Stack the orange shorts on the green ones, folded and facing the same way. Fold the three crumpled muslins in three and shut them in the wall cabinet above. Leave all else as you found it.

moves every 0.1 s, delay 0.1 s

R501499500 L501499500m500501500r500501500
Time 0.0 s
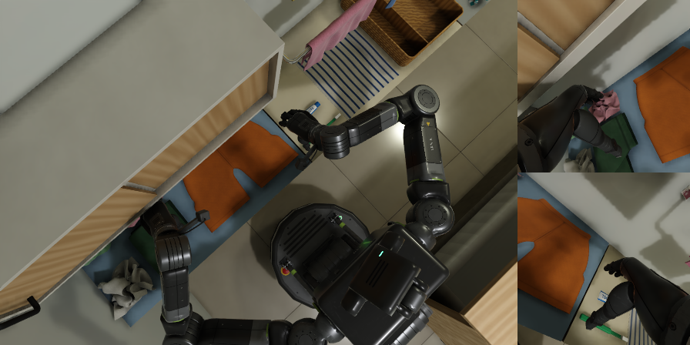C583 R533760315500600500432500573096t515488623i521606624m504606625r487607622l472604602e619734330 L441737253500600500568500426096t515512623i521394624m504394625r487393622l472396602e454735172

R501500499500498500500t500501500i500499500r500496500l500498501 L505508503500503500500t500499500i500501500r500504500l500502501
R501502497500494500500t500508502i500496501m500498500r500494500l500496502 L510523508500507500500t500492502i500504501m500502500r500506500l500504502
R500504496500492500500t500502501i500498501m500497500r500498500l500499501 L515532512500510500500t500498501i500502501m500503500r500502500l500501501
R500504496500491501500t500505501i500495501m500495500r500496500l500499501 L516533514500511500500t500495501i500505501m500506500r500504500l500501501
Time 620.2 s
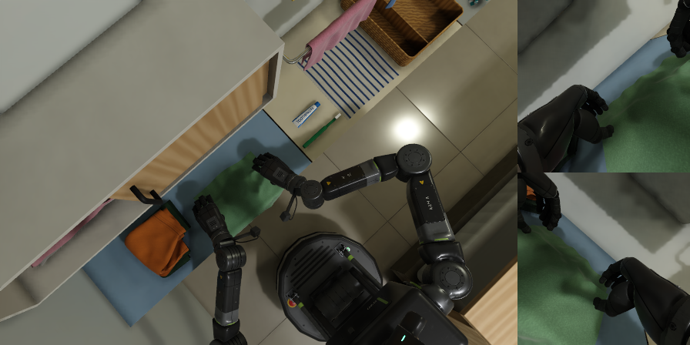C583 R506785290466591524426458553030t515524624i521569625m504569625r487570622l472571609e616743289 L463784261479591537546543422030t514476625i521430625m504431625r487429621l473428609e480773149

R492502510 L490504510
R492502510 L491504510
R492502510 L491504510
R492502510 L491503509t499503500
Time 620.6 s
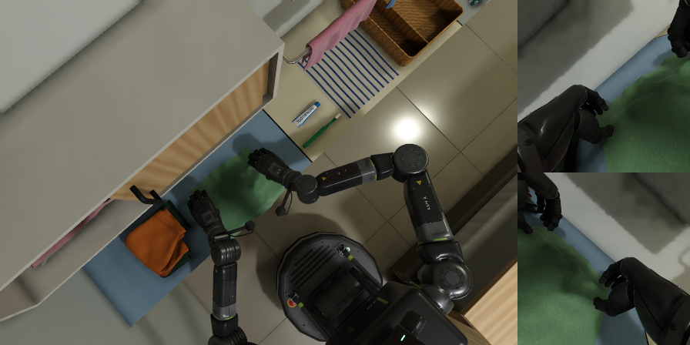C583 R502785294466591524426458553030t515524625i521569625m504569625r487570622l472571609e613742289 L460785265478590537546543422030t515475624i521430625m504431625r487429621l473428609e479772152

R494502508 L493503507t499504500
R497502504
hold
Lt500503501
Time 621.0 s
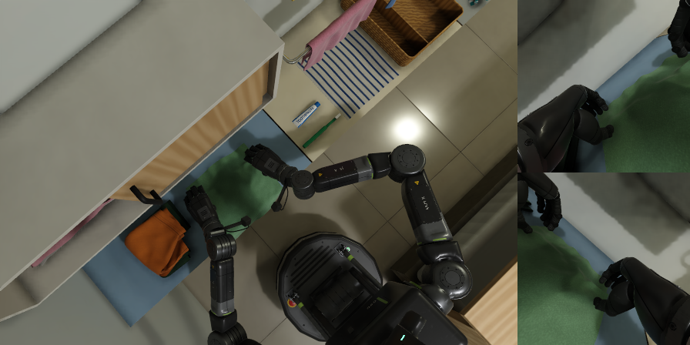C583 R499785297466591524426458553029t515525625i521569625m504569625r487570622l472571609e611742288 L457785269478590537546543422030t515476624i521430625m504431625r487429621l473428609e479771155

hold
hold
hold
Rt500497500
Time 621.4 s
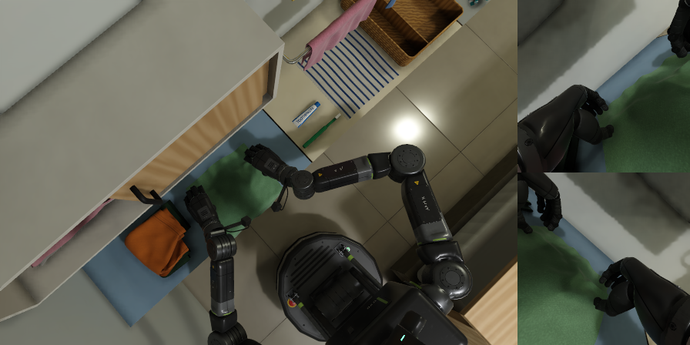C583 R499785297466591525426458553029t515525625i521569625m504569625r487570622l472571609e611742288 L457784269478590537546543422030t515476624i521430625m504431625r487429621l473428609e479771155

hold
hold
hold
hold
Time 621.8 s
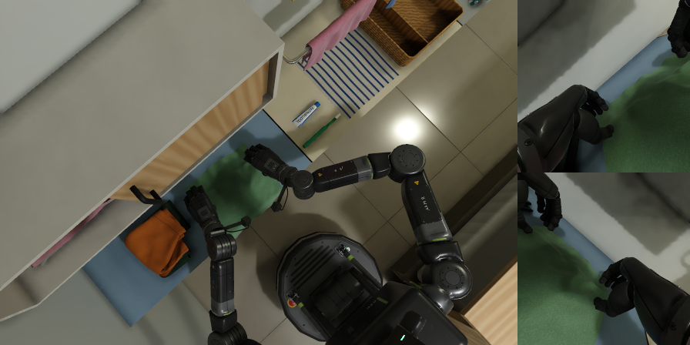C583 R499785297466591525426458553029t515524624i521569625m504569625r487570622l472571609e611742288 L457784269478590537546543422030t515476624i521430625m504431625r487429621l473428609e479771155

hold
Lt501503501
hold
R500501501 L498504501
R498501503 L496504503
R496501505t500497501 L495504505e499496503
R495502506 L495504505
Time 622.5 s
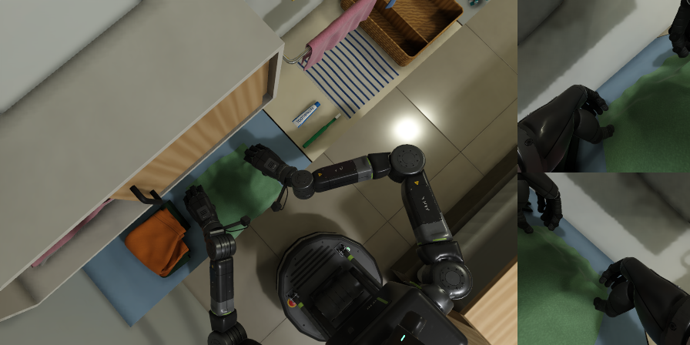C583 R499785297466591525426458553030t515524624i521569625m504569625r487570622l472571609e611742288 L456784269478590537546543422030t516476624i521430625m504431625r487429621l473428609e479771156

R496502505 L494504505
R496502505 L494504505t499503501
R497502504 L495504504
R498502503 Lt498503500
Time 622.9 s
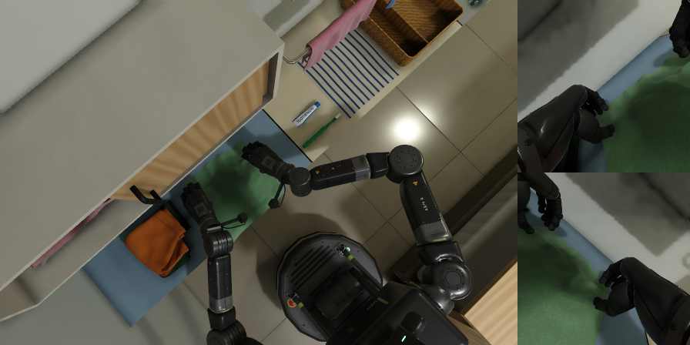C583 R497785299466591524426458553029t515525624i521569625m504569625r487570622l472571609e609742288 L454784272478590537546543422030t516475625i521430625m504431625r487429621l473428609e479769158

hold
Lt498504500
hold
R501498500t499496500i500501500m500501500l500501500 L500499499m500499500
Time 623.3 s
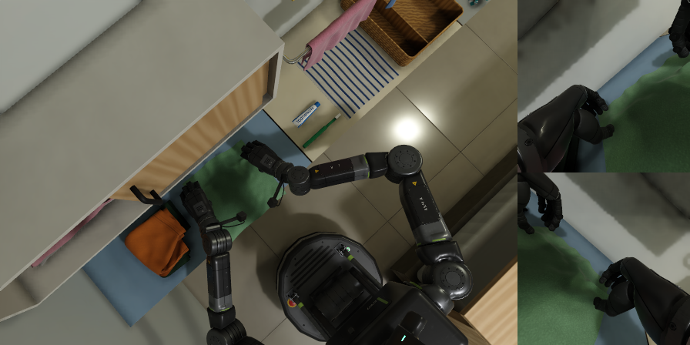C583 R496785300466591524426458553029t515525624i521569625m504569625r487570622l472571609e609742288 L454785272478590537546543422030t516475624i521430625m504431625r487429621l473428609e479769158

R502490499501501501500e501493502 L500491498
R503483497t499495500i500501500m500501500r500501500l500501500 L501484496501499501500t498505501i500499500l500499500
R504481495501501501500t500499500l500501500 L504481493502498501500t499501500
R506485493501502501500t501501500i500501500m500501500r500501500l500501500 L506486490502498501500t501499500i500499500m500499500r500499500
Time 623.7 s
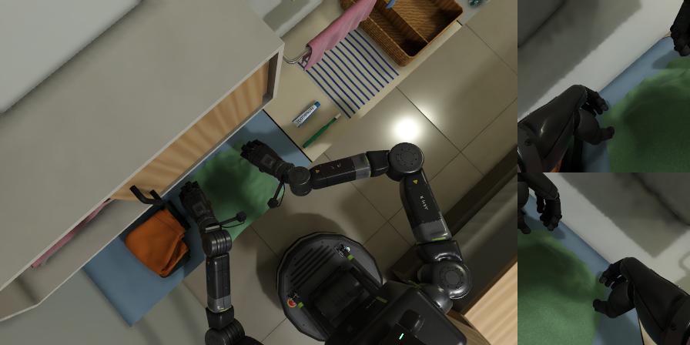C583 R497782300465590525427457553034t514521624i521570625m504570625r487570622l472572609e610740289 L453782272478590537546543422034t514479625i521430625m504430625r487429621l473428609e478768158

R507490490502502502500t501502500l500501500 L508491487502499501500
R510494488502501502500i500501500m500501500r500501500l500502500 L510494483502499501500i500499500m500499500l500499500
R513496485501501502500m500501500l500501500 L514495478502499501500r500499500
R515495483501502502500t500499500i500501500m500501500r500501500l500501500 L516496474502499502500t500501500i500499500m500499500l500499500
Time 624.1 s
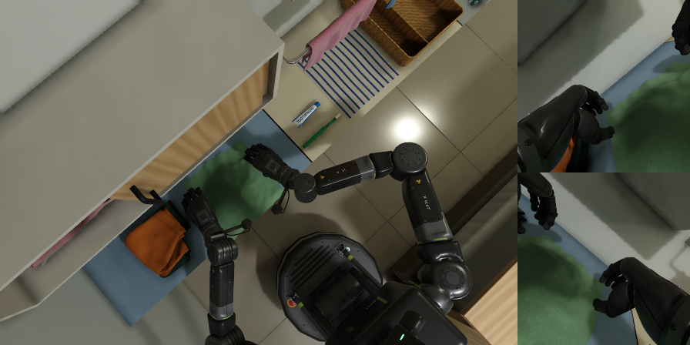C583 R500777296463589528430454554034t515522624i521571625m504571625r487572622l472574609e612739289 L457777265476589539547546425034t515478625i521429625m504429626r487428621l473426609e478770153

R516496481502502502500t500499500m500501500l500501500 L519497471502498502500
R517497480i500501500m500501500r500501500e508502501 L520497470i500499500m500499500r500499500l499499500e501507475
R519498479501501501500i500501500l500501500e509502501 L521498470502499501500m500499500e501505475
R519498479502501502500t500499500i500501500m500501500r500502500l500501500e508504500 L521499472502499501500t500501500i500499500m500498500r500498500l500498500
